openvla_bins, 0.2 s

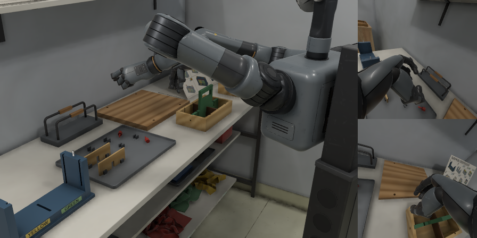R -9 -131 1574, -17 92 35, -41 -39 82, 28, tips 17 25 124, 26 69 124, 6 69 124, -15 69 121. L -198 -140 1370, -44 33 84, 82 -24 52, 18, tips 17 -22 108, 26 -70 109, 6 -44 75, -13 -40 67. Base. Camera 708, 1 -91 -41

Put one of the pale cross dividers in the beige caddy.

128 128 128 128 128 128 75 128 128 128 128 128 128 128 128 128 128 128 128 128 128 128 128 128 128 48 128 128 128 128 128 128 128 128 128 128 128 128 91 126 147
